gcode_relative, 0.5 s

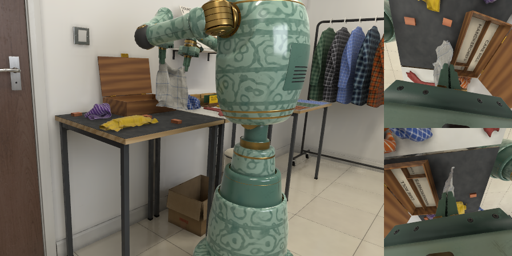R 528 -124 1046, 1 23 -97, -99 -12 -4, 2. L 531 49 1083, 15 -11 -98, 99 0 15, 2. Base. Camera -597 1108 1094, 64 -74 -22, -75 -66 4

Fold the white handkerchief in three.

T1 G91 G1 X20.2 Y-15.4 Z19.3 A-10.8 B-4.3 C-5.9 S2.9
T2 G91 G1 X18.6 Y4.6 Z-13.1 A1.2 B2.3 C-0.1 S2.8
